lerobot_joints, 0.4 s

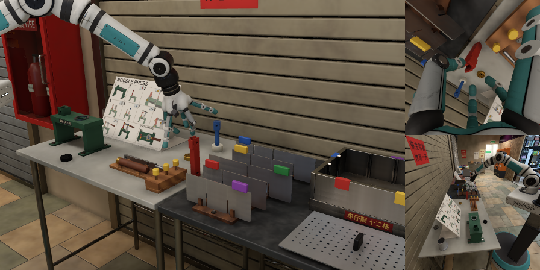R joints -4 56 70 17 38 -134, 795 93 186, 28 20 -94, -59 81 0, 55, tips 0 -36 147, 113 -37 129, 21 29 147, -21 29 147, -113 -37 129. Torso joints 815. Base. Camera 832 -1269 615, 1 95 -31, 100 -2 -2
{"j1.pos": -3.6, "j2.pos": 55.7, "j3.pos": 70.0, "j4.pos": 17.2, "j5.pos": 38.4, "j6.pos": -134.2, "grip.pos": 35, "thumb_x.pos": 0.0, "thumb_y.pos": -35.7, "thumb_z.pos": 146.8, "index_x.pos": 112.9, "index_y.pos": -36.6, "index_z.pos": 128.9, "middle_x.pos": 20.9, "middle_y.pos": 29.0, "middle_z.pos": 146.5, "ring_x.pos": -20.9, "ring_y.pos": 29.0, "ring_z.pos": 146.5, "little_x.pos": -113.0, "little_y.pos": -36.6, "little_z.pos": 128.9, "t1.pos": 815.2, "forward.pos": 0.0, "left.pos": 0.0, "turn_left.pos": 0.0}

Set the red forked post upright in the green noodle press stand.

{"j1.pos": -4.1, "j2.pos": 61.9, "j3.pos": 64.6, "j4.pos": 17.3, "j5.pos": 37.5, "j6.pos": -134.0, "grip.pos": 28, "thumb_x.pos": 0.0, "thumb_y.pos": -28.5, "thumb_z.pos": 145.9, "index_x.pos": 111.9, "index_y.pos": -36.6, "index_z.pos": 130.0, "middle_x.pos": 17.5, "middle_y.pos": 24.2, "middle_z.pos": 145.6, "ring_x.pos": -17.6, "ring_y.pos": 24.2, "ring_z.pos": 145.6, "little_x.pos": -112.0, "little_y.pos": -36.6, "little_z.pos": 129.9, "t1.pos": 815.2, "forward.pos": 0.1, "left.pos": 0.1, "turn_left.pos": 0.0}
